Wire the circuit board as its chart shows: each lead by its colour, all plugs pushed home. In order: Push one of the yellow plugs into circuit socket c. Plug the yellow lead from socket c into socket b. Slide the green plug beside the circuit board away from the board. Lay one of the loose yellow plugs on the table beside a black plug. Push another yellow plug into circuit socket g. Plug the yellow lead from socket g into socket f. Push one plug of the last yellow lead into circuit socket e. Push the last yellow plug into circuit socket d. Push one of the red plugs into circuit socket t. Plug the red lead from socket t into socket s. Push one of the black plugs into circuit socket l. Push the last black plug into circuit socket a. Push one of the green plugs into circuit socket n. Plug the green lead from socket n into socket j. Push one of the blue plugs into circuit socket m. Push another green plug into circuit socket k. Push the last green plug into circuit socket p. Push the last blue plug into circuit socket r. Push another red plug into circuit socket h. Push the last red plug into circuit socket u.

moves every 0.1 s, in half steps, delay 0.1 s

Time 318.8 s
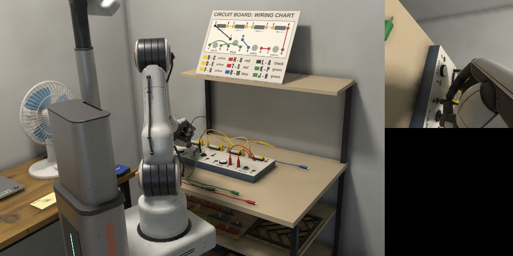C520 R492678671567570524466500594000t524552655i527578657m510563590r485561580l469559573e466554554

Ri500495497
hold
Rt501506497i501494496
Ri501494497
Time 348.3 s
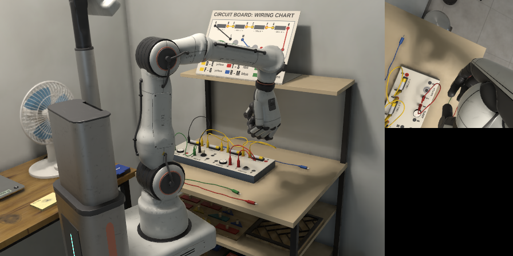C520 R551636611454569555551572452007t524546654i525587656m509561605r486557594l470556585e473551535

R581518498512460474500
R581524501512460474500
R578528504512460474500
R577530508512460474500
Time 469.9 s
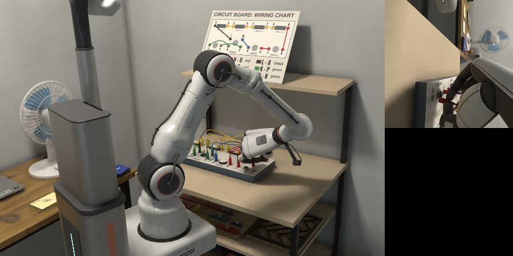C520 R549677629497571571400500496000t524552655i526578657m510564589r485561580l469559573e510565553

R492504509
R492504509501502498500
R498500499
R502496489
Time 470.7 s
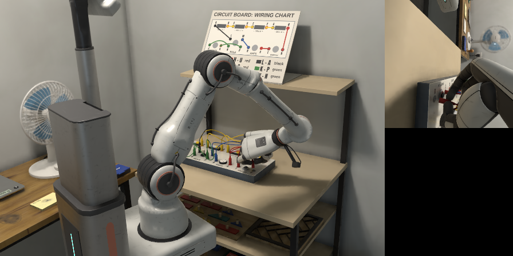C520 R549677628498570571400501497000t524552655i526578657m510564590r485561580l469559573e510565552

R499504492t501507497i501494496r500500499
R501504496i501493496
Rt502508496i502492495
Rt502509496i502491495m500500499
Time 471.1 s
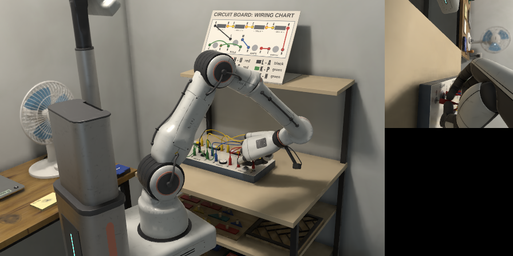C520 R550678627498570571400501497000t524552655i526578657m510564590r486561580l469559572e510565552

R498502499t502510496i502490495
hold
Rt502512494i502488493m500500501
R500504497t503519491i504482489
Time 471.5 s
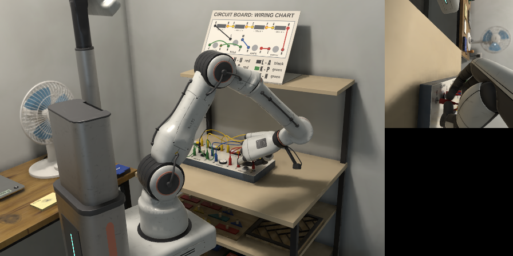C520 R550678627498570571400501497000t524552655i526578657m510564589r486561580l469559572e510565552

R500506497t504521489i505480487
Ri505479487
hold
Rt503516492i503485491m499499503r500499502l501499502
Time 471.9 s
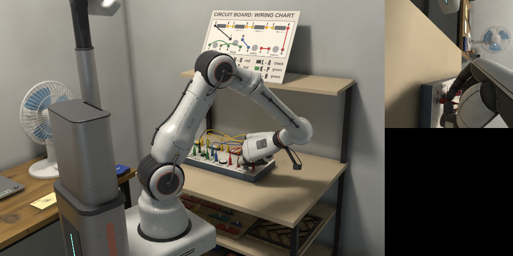C520 R550678627498570571400501497000t524553655i526578657m509564590r486561580l469559573e511565552

R500500500499500502500t502505497i501497496m499499505r501495505l501498505
R502494504498500511500t501498500i500505499m500499508r500497511l502496508
R503490508499498520500t501497500i500506499m500499512r500498510l501498509
R503492505500500521500t500496500i499506500m500499510
R502496501501500517500m500499505r500500503l500500503
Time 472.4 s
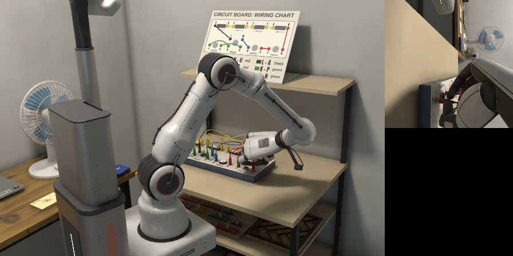C520 R550677628491571570400491496001t525551655i526583656m509562601r486557591l470556582e516569553

R500498500502500510500t500499500i499500500m500500502r500500502l500500502
R500498500500500503500
Ri500499500
Rt500504500i500498500
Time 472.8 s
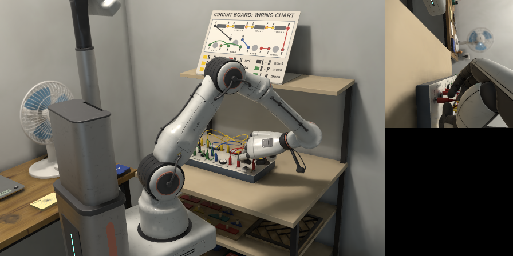C520 R550677628487570570401485497003t525549655i525585656m509561605r486557594l470556585e517571554

Rt500505500i501495500
hold
Rt500504500i501495500
Rt500503498i500496498r500500499l501500499
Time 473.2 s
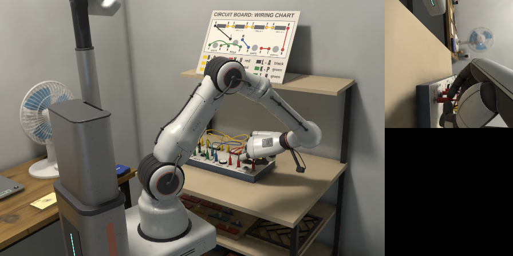C520 R550677628487570570401485497000t525553655i526582657m509562605r486557594l470556585e517571554

Rt501511494i502488494m500500496r500501496l501500497
Rt503519490i504481489r500500496l501500496
Rt503520489i504480488m500500495r500500496l501501496
R498500499i504481489m500500495r500500496l501501496
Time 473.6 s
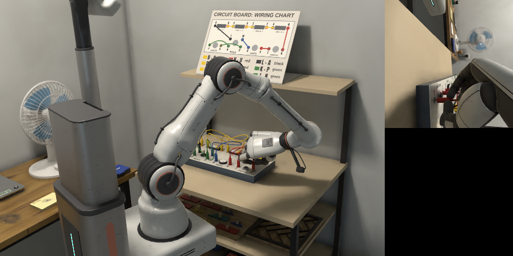C520 R550677628487570571401485497000t525554655i526579656m509562601r486557590l470556581e517571554

R498506499t503521488r500500496
R496510499m500500496r500501496l500501497
R496514499m500500496r500501496l500501497
R497516500
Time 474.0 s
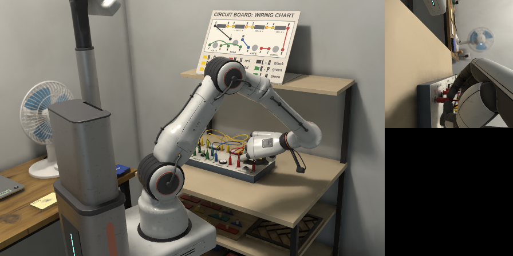C520 R550678628487570571401485497000t524554655i526579656m509562596r486558585l470557577e518571554

R497516500m500500496r499501496l500501497
R497516500
R497518500m500501497r499501497l500501497
R497520500m500502498r500502498l500501498
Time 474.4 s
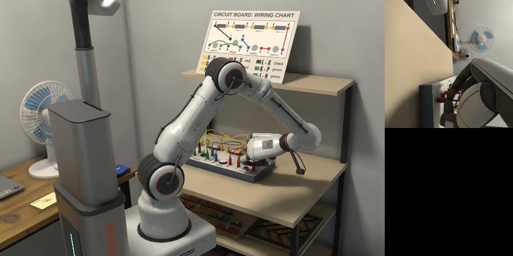C520 R550679628487570571401485497000t523554654i526579655m509562591r486559581l469559574e518571554

hold
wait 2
R496506502t504518491i503483492m500500501r499501501l501499501
R496496502t503508495i502493496m500499506r500499505l501499502
R497494500t501496499i499504500m500497508r500497512l501498506
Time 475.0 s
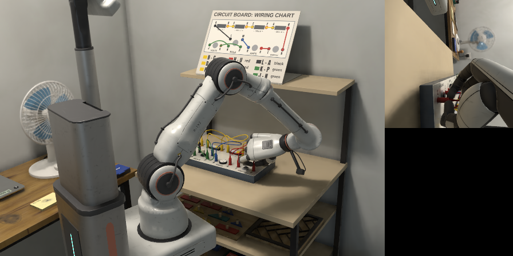C520 R550679628487570570401485497000t524554655i526579655m509563591r486560581l469559573e518571554

R497492497t500492500i499508501m499499508r500499508l501498507
R499484492t499491501i498509502m499500505r500499504
R502472486t500494501m500500503r500500503l500499502
R504458477t500499500i500501500m500500503r500499504l500500502
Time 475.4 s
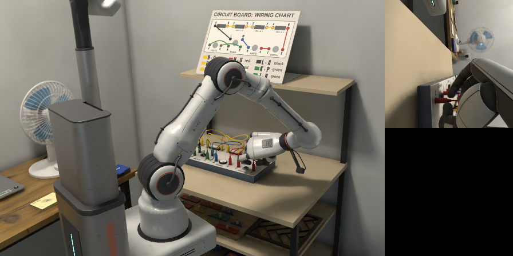C520 R550677627487570570401485497008t524546655i525588657m509562599r486558590l470557580e517570553

R504452474m500500503r500500503l500500502
R502468483m500500503r500500502l500500502
Rm500500503l500500502
R500500500m500500503
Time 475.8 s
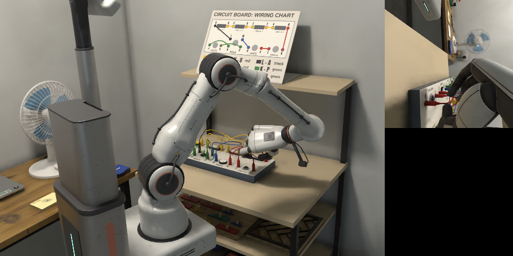C520 R551669623487570571401485497008t524546654i525588656m509561603r486557594l469556582e514567550

Rl501499502
R498498496t500497500i499503500
R499490480498504496500t500491500i499508500
R497482461495508490500t499486502i498513501
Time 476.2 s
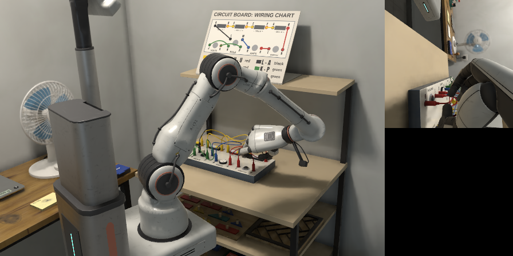C520 R551669622487570570401485497010t524544654i525590656m509561605r486557594l470556584e513566549

R496472441493512486500
R493470428490516487500i499506501
R491470416488520490500
R486474409485522493500
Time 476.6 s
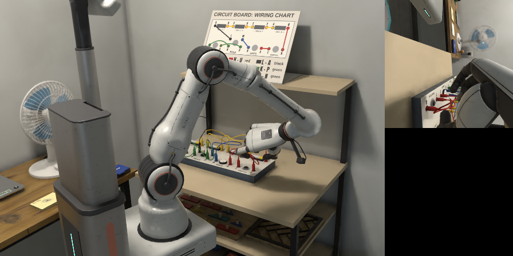C520 R551664609502574567401495509028t523532656i523602658m509561605r486557594l470556584e498557540

R482478408484524497500t500499500
R479482411487526500500
R480486422489524501500
R482486432489522501500
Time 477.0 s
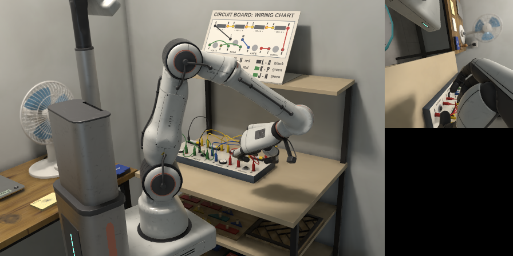C520 R548660589516579559404499528030t523531656i523602658m509561605r486557594l470556584e481552533

R485490447490516502500
R487492460492512503500
R494496479
hold
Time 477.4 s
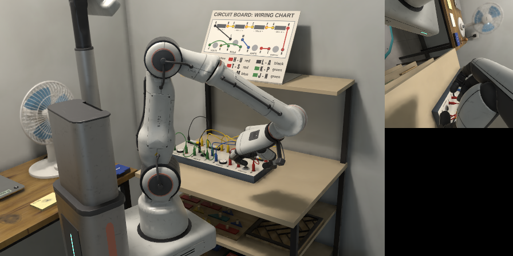C520 R545658578522583552408500539030t523530656i523602658m509561605r486557594l470556584e474551531

R500500500
hold
hold
hold
R502500501
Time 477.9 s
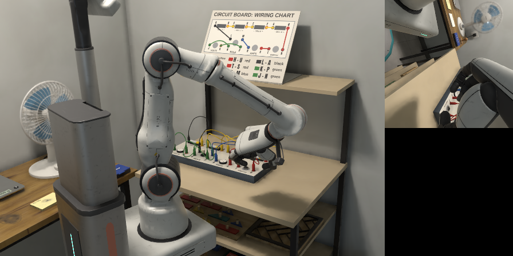C520 R545658578521583551408500539030t523530656i523602658m509561605r486557594l470556584e474551531

hold
hold
hold
hold
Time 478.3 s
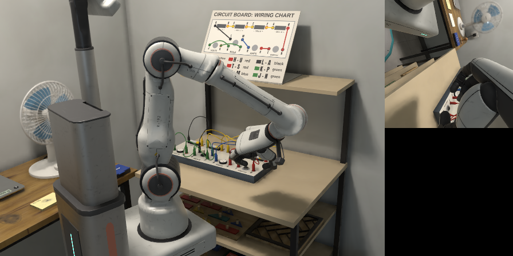C520 R545658578521583551408500539030t523530656i523602658m509561605r486557594l470556584e474551531

hold
hold
hold
hold
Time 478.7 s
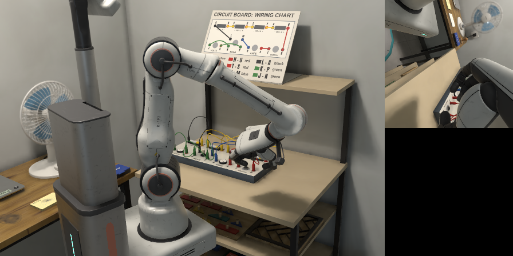C520 R545658578521583551408500539030t523530656i523602658m509561605r486557594l470556584e474551531

hold
hold
hold
hold
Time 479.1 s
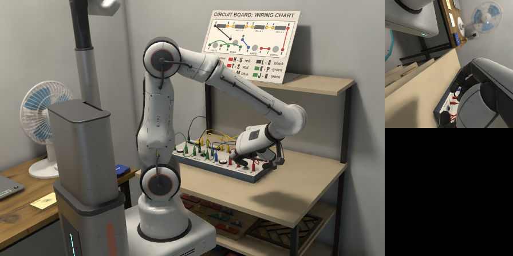C520 R545658578521583551408500539030t523530656i523602658m509561605r486557594l470556584e474551531

done
